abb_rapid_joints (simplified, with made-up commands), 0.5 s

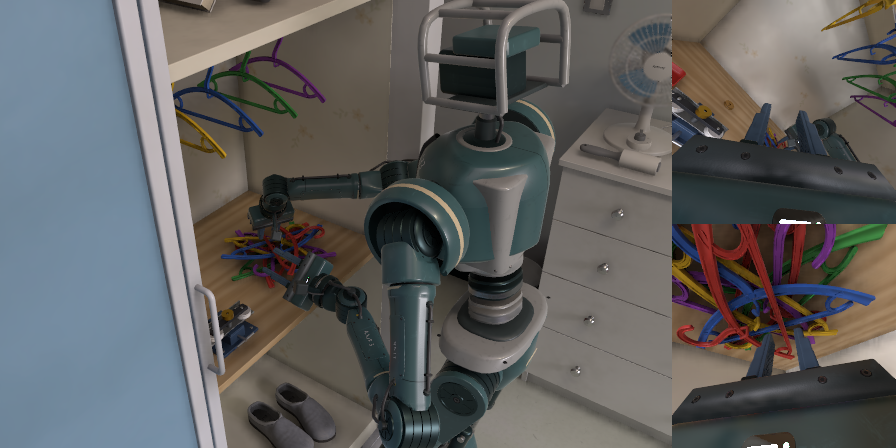R joints 55 -6 -54 49 12 -84 -106, 620 -36 74, 40 -24 -89, 51 86 -1, 28. L joints -30 36 -20 138 -71 -36 -53, 383 210 227, 100 -5 6, -8 -75 66, 36. Torso joints 459. Base. Camera -388 1065 1084, 48 -68 -55, -82 -57 -1
T_ROB_R: MoveAbsJ [54.6,-6.2,-53.5,48.9,11.5,-83.7,-106.2], v10, fine, tool0;
T_ROB_R: g_MoveTo 28.5;
T_ROB_L: MoveAbsJ [-30.1,36.0,-20.5,138.4,-71.1,-35.8,-52.7], v10, fine, tool0;
T_ROB_L: g_MoveTo 36.3;
Set_torso [459.3];
Set_base [0.0,0.0,0.0];

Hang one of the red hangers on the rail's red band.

T_ROB_R: MoveAbsJ [51.4,-6.8,-58.7,45.9,3.9,-76.9,-99.8], v80, fine, tool0;
Set_base [0.0,0.1,0.0];
